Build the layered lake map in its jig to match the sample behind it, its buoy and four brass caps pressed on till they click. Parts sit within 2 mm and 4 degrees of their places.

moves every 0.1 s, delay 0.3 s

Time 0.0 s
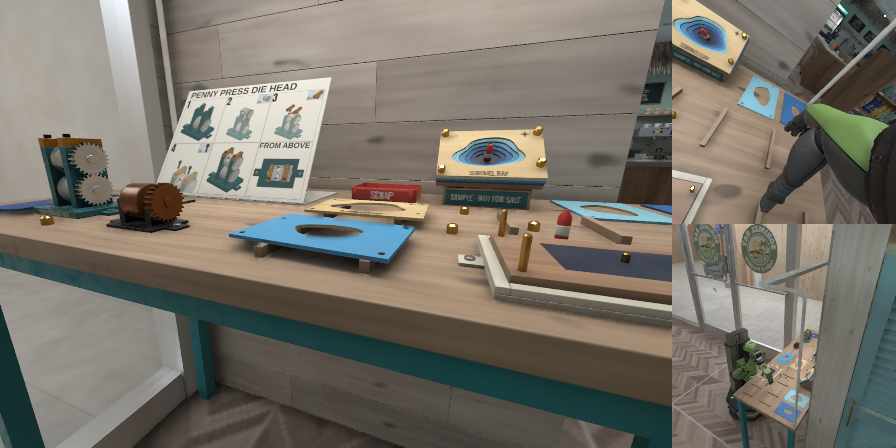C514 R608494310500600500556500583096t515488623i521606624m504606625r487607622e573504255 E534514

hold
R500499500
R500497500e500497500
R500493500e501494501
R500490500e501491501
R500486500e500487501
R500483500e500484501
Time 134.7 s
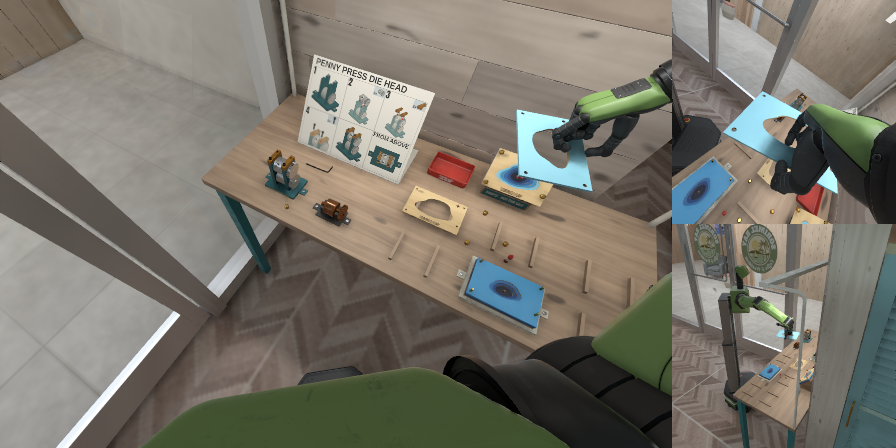C558 R612596350498599487403501526015t517526607i518567607m506545563r490543556e606524292 E492558

hold
hold
hold
hold
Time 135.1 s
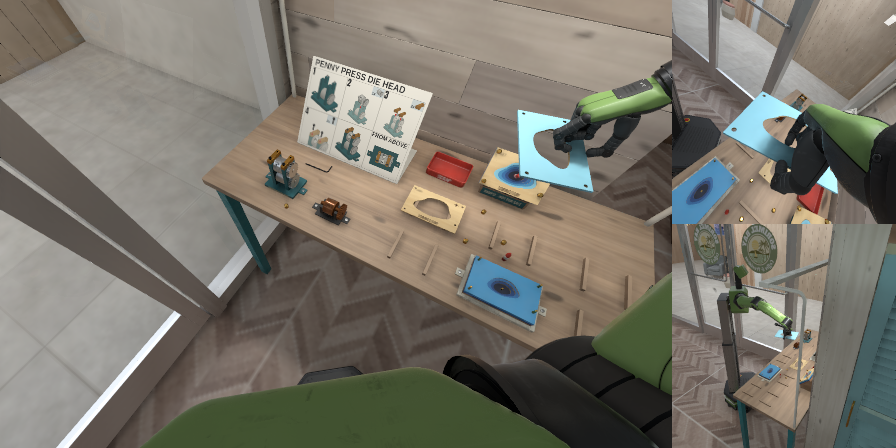C558 R612596350497599488403501526015t517526607i518567607m506545563r490543556e606525295 E492558

R500504498500502500500
R500510500500505500500
R502520499501509500500
R504528497501512501500
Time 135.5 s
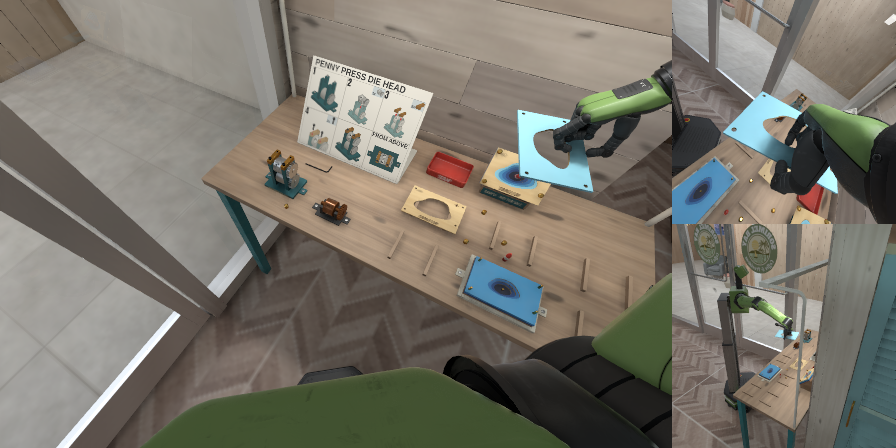C558 R612596350498599488403501526015t517526607i518566607m506545563r490543556e606525295 E492558

R504535494501515501500t500508496
R504539493501517501500
R503541492502519501500
R502541491502519501500
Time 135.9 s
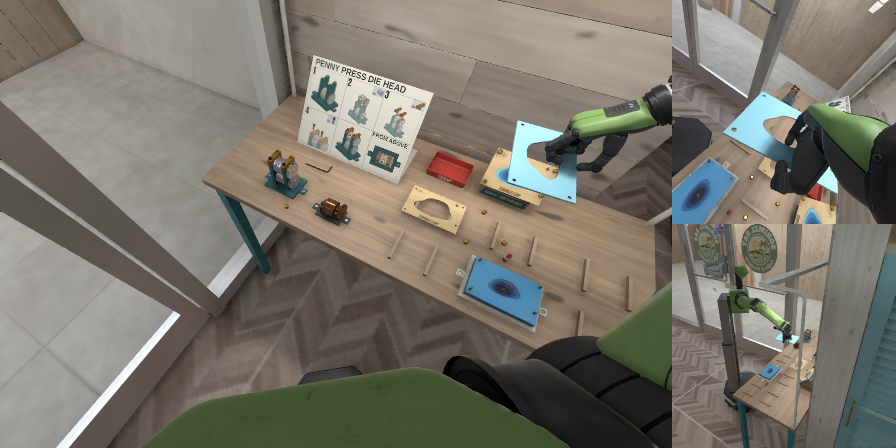C558 R613606349495599489408500540015t517526607i518567607m506545563r490543556e609527291 E492558

R501540490501519500500
R501539488501518500500
R501537487501518500500
R501536486501519500500
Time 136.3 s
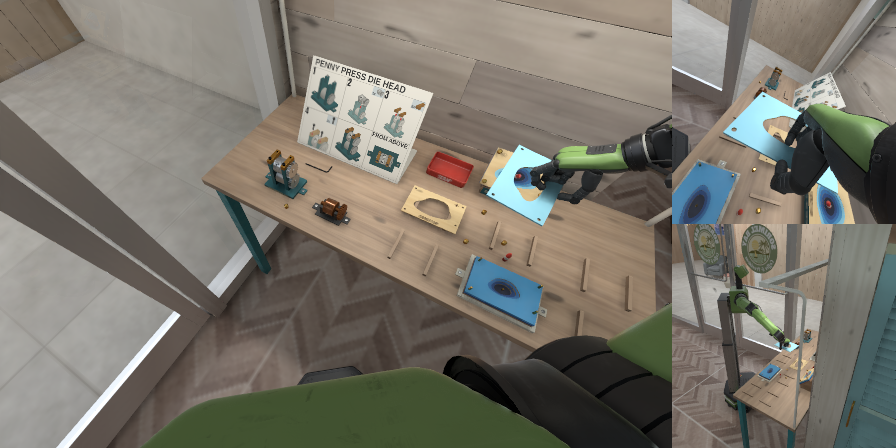C558 R614623346492599493422498563015t517526607i518567607m506545563r490543556e615534284 E492558

R500534485501519500500
R500533484501519500500
R499531483501518500500
R499529482500518500500
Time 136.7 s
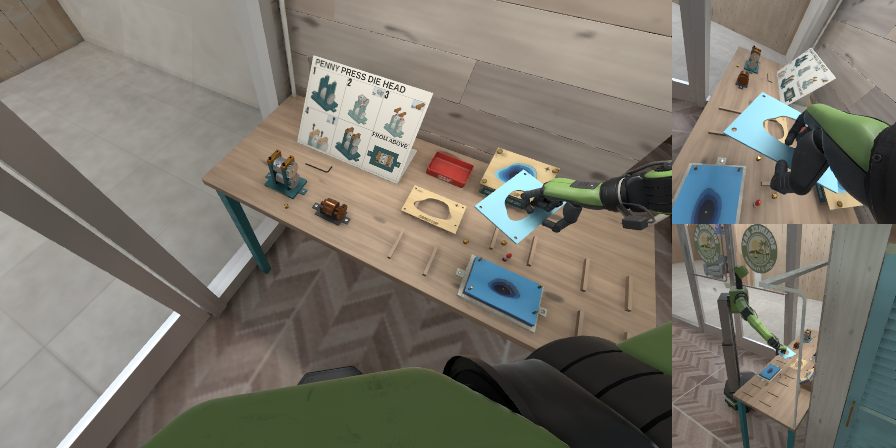C558 R615639340490599496443497582015t517526607i518567607m506545563r490543556e620541276 E492558

R498528481500518500500
R497527480500519500500
R495526479501519500500
R495524479501518499500
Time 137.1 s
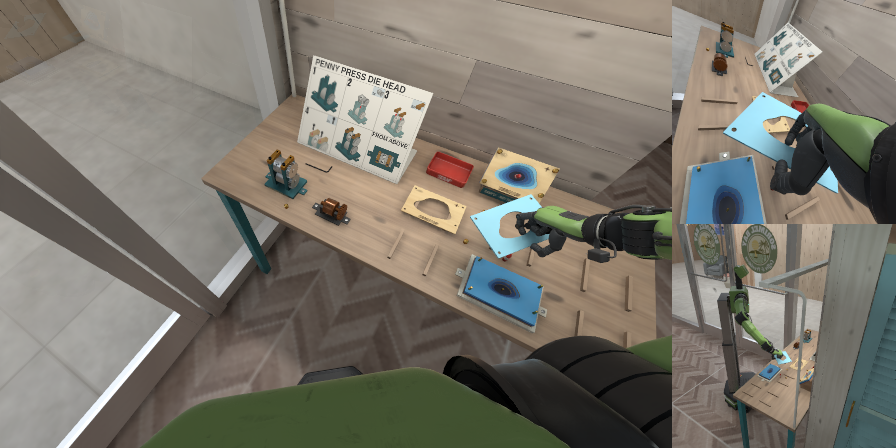C558 R615652333489599499467497594015t517526607i518567607m506545563r490543556e624550266 E492558

R495522479500518499500
R495520479500518499500
R495519480500518500500
R495518480499519500500
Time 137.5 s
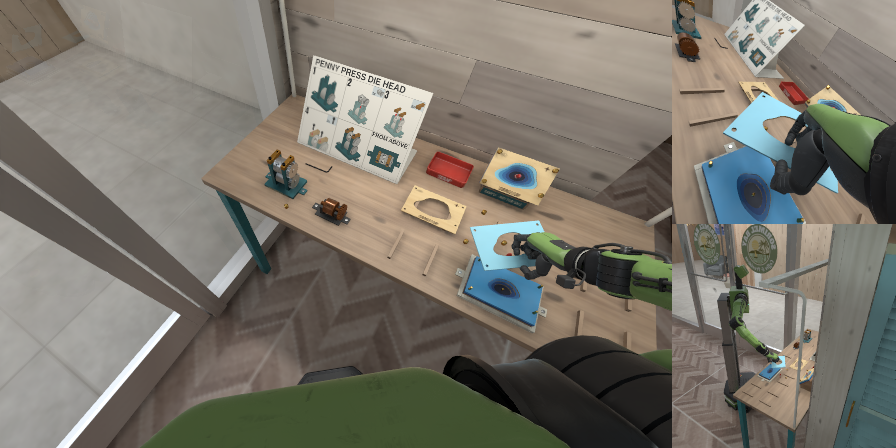C558 R613663324490599503494496600015t517526607i518567607m506545563r490543556e625559254 E492558

R495518480499519499500
R494517481499518499500
R494515483499516500500
R494512486498514500500
